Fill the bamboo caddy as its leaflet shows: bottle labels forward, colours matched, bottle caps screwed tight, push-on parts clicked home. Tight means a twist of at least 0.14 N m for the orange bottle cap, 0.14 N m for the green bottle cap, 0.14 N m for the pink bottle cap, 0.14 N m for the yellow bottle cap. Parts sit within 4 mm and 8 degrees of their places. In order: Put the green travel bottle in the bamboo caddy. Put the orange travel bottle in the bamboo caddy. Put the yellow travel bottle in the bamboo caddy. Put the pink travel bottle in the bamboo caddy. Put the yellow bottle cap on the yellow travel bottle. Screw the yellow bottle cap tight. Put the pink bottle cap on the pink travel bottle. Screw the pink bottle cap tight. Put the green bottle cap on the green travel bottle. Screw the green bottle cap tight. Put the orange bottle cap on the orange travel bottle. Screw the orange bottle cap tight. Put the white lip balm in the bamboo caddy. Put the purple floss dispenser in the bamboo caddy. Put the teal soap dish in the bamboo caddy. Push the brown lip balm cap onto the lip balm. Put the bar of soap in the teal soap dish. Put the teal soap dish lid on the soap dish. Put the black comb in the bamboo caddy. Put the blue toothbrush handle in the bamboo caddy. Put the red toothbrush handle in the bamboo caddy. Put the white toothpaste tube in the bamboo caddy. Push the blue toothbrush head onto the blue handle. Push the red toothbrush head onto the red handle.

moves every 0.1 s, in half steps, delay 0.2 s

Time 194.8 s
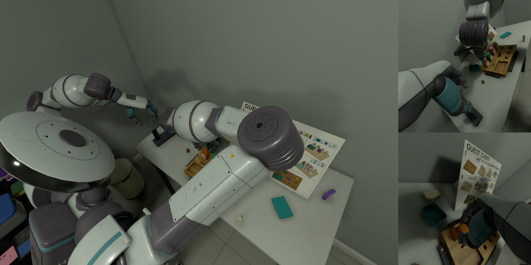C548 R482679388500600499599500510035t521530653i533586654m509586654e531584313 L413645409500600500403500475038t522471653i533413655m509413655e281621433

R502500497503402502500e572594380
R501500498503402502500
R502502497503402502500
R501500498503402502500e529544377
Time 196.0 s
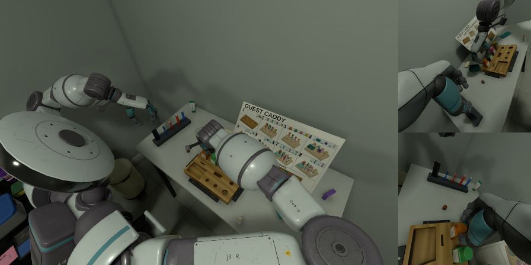C548 R481679387501600500462500592036t521530653i533586654m509586654e550612266 L413645409500600500403500475038t522471653i533413655m509413655e281621433

R501500503499428502500
R501500503499424502500
R499502502499418502500
R499500502497412501500e500532577
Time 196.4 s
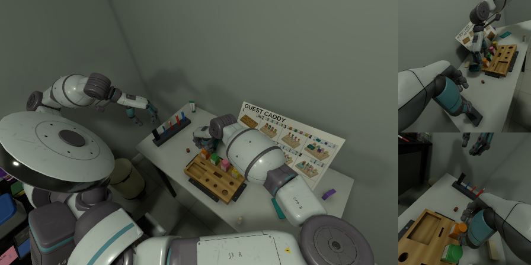C548 R482679387501600501422500562036t521530653i533586654m509586654e551620272 L414645409500600500403500475038t522471653i533413655m509413655e281621433

R499500502497404501500e494522592
R499500504497402501500
R498502503497402501500e482512606
R498500503497402498500
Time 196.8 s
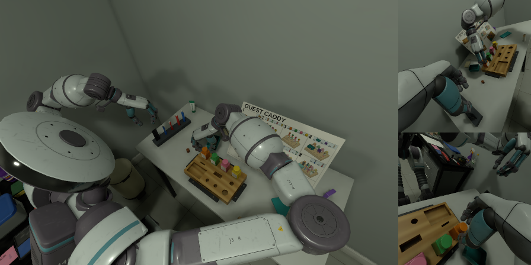C548 R482679387500600502400500502036t521530653i533586654m509586654e551626288 L414645409500600500403500475038t522471653i533413655m509413655e282621433

R499498502497400498500e471498608
R497500501497400498500
R498500503497402498500e467496593
R498500503499402497500e464460579
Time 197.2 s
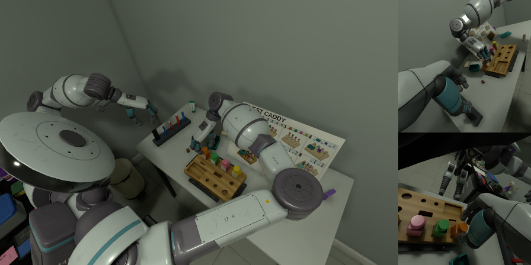C548 R482679387499600501422500437036t521530653i533586654m509586654e546627307 L413645409500600500403500475038t522471653i533413655m509413655e282622433

R496500502499410497500e462422564
R496498499498428496500e465410549
R498500499498452496500e470430535
R500500500
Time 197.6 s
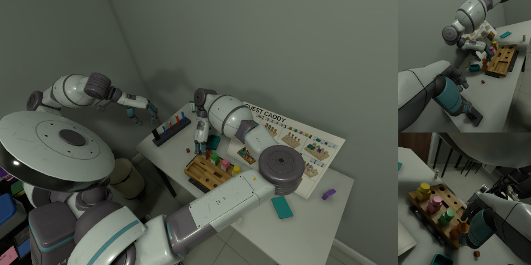C548 R482679388499600501472501404036t521530653i533586654m509586654e539616320 L413645409500600500403500475038t522471653i533413655m509413655e282621433

R502498501498494499500
hold
R500500500500500500500
R498504499t500502500i500498500m500498500e499492497
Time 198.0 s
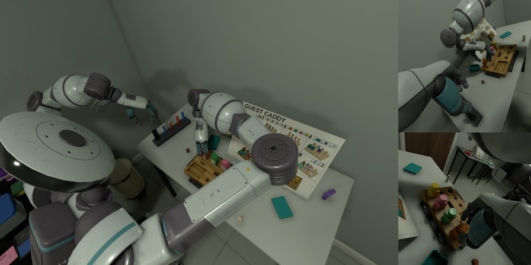C548 R482679388500600500482500402036t521530653i533586654m509586654e537612322 L414645409500600500403500475038t522471653i533413655m509413655e282621433

R498508499t500505500i500494500m500494500e495488504
R498510499t500509500i500491500m500491500e493480503
R498508499500498500500m500494500e493480503
R498508499t501503500i500499500m500499500e494482501
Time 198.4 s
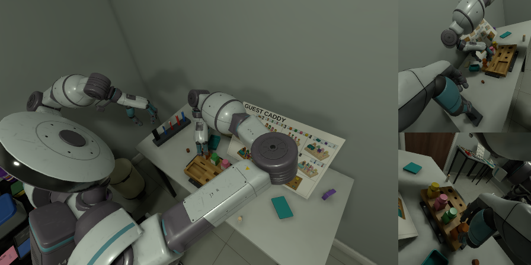C548 R482680388500600500482500402028t521533653i533582654m509582654e537611322 L414645409500600500403500475038t522471653i533413655m509413655e281621433

Rt501510497i499497498m500497498
R500502500500510500500t502517495i499493498m499493497
R500500500500528500500t502517495i499492498m499492497
R503500499500550500500t501517495i499491498m499490497e514500471
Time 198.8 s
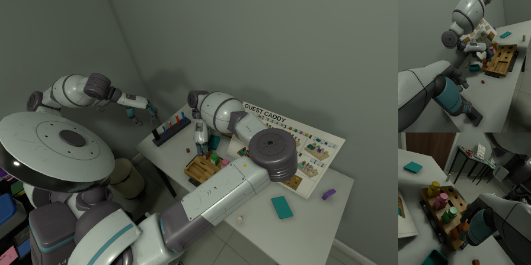C548 R481681387500600500481500402019t522539652i533578654m509579654e536607322 L413645409500600500403500475038t522471653i533413655m509413655e281621433

R503500499502574501500i499490497
R500498500502590501500m500491497
R501500498502598501500t502518495
R501500498502600501500e534510412
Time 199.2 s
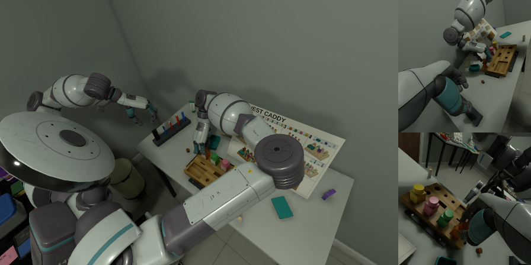C548 R481681387501600500438501421018t521539652i534577654m508578654e540609314 L413645409500600500403500475038t522471653i533413655m509413655e281621433

R501500498501600503500e530498405
R500500500502598504500
R501500498503598502500e521490396
R501500498503598502500
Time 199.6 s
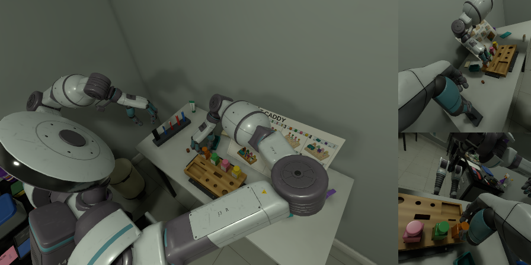C548 R481681387501600499402501479018t521539652i534577654m509578654e546609297 L414645409500600500403500475038t522471653i533413655m509413655e281621433

R501500498503598502500e505466402
R498500499503596502500
R498498499503588502500e487440429
R498500499503580502500
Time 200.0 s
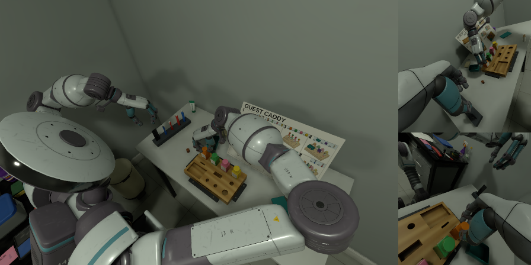C548 R481681387501600499411501546018t521539652i534577654m509578654e547602278 L414645409500600500403500475038t522471653i533413655m509413655e281621433

R500498500503568499500
R498500499503556499500e464416486
R498500499503548499500e463420495
R498500499503546499500e474450495
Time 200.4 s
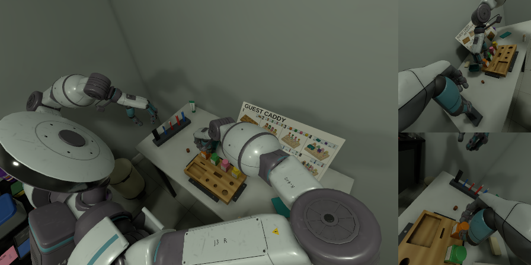C548 R481681387500600499444501583018t521539652i534577654m509578654e542587271 L414645409500600500403500475038t522471653i533413655m509413655e281621433

R498500499501546498500e492484494
R500500500500548500500e503506495
R500500500500548500500e512524496
R499500502501548498500e521542502
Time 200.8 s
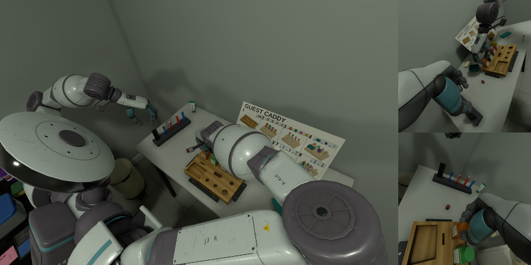C548 R481682387500600499474501597018t521539652i534577654m509578654e539581271 L414645409500600500403500475038t522471653i533413655m509413655e281621433

R499500502501558498500e526556512
R499500502501574498500e529568532
R502500501501586498500e527578557
R501502503501594498500e519576587
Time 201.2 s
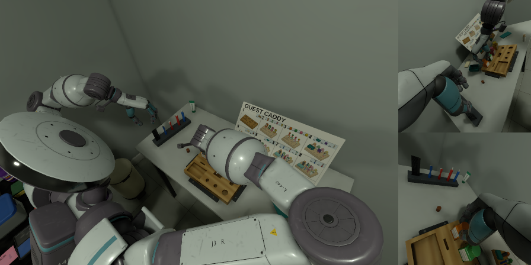C548 R481682387499600499508501600018t521539652i534577654m509578654e542588271 L414645409500600500403500475038t522471653i533413655m509413655e281621433

R499502502501596498500e500542608
R496500502499598497500
R499500502498598496500
R499502502498598496500e455470626
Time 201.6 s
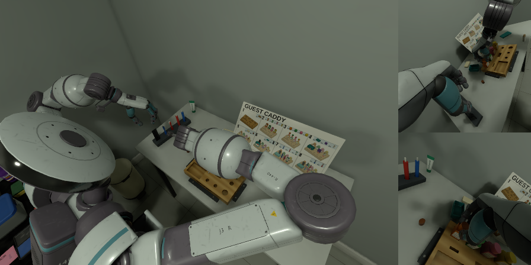C548 R481682387498600501574501568018t521539652i534577654m509578654e545601291 L414645409500600500403500475038t522471653i533413655m509413655e282621433

R499502502498598496500e449464617
R499500502497600498500e449474605
R500502500495600497500e449472591
R500502500494598498500e440448576
